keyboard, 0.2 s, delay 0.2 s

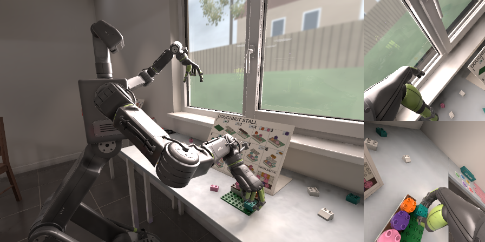R 232 444 590, 0 100 0, 62 0 -79, 25, tips 16 27 124, 23 67 126, 6 67 125, -10 43 56, -22 41 51. L 72 18 1227, 0 100 0, -93 0 -36, 96, tips 15 12 123, 24 -105 124, 6 -106 125, -10 -40 67, -21 -39 60. Base. Camera 1234, -1 22 97, 100 3 0

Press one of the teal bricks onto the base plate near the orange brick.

R> f7 x15 thumb -1 0 0 L> a1
